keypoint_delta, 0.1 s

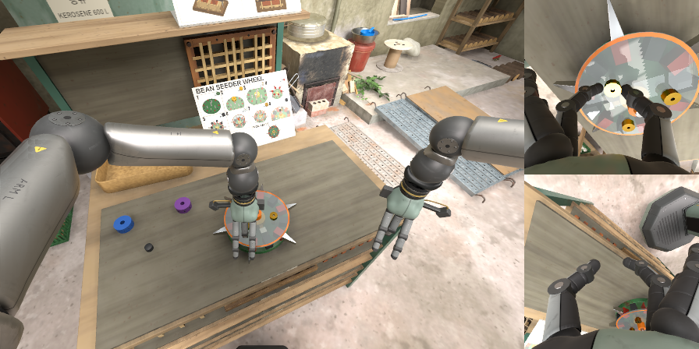R 357 588 343, 0 100 -1, -43 -1 -90, 34, tips 0 -27 145, 23 102 129, 0 25 147, -23 101 131. L -49 646 365, -1 100 0, 2 0 100, 25, tips 0 22 145, 23 -101 130, 0 -20 147, -23 -101 130. Base. Head 0 48. Camera 729, 0 75 67, 100 0 0

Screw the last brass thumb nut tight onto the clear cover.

R500500500502500504498500496t500500500i500501500m500500499r500502498 L500502500500500484501500518t500499500i500499499m500506500r500499499 B500500500
